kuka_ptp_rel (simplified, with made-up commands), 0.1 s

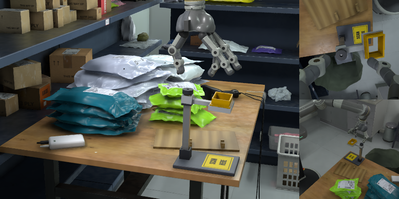R joints -65 61 -61 54 16 110 165, 583 464 304, -7 0 -100, -100 0 7, 77, tips 0 -51 176, 30 119 161, 0 49 178, -30 117 163. Torso joints 814. Camera 57 1751 639, 45 -84 -30, -88 -47 1

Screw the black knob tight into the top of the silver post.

PTP_REL {A1 -1.14, A2 -1.41, A3 -0.46, A4 2.10, A5 -0.64, A6 -0.17, A7 -0.56}
GRIP(80.5)
SET_index({index_x 0.0, index_y 1.3, index_z -0.6})
